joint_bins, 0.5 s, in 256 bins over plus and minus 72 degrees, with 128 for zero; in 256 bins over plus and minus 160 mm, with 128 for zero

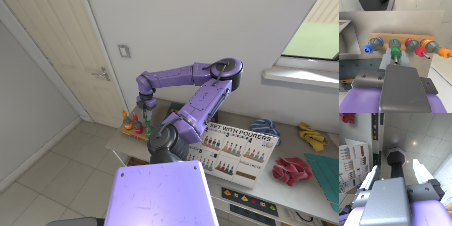R joints 143 19 59 83 104 110 -166, 483 -73 433, 0 0 -100, 0 -100 0, 94. L joints 118 30 -101 128 84 -83 106, -36 529 221, -12 -17 -98, -82 57 0, 26. Torso joints 825. Base. Head 85 46. Camera 57 81 702, 6 70 -72, 100 -9 0

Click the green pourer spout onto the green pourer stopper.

128 128 128 128 128 128 128 255 128 129 131 128 129 131 127 3 128 128 128 128 128 128
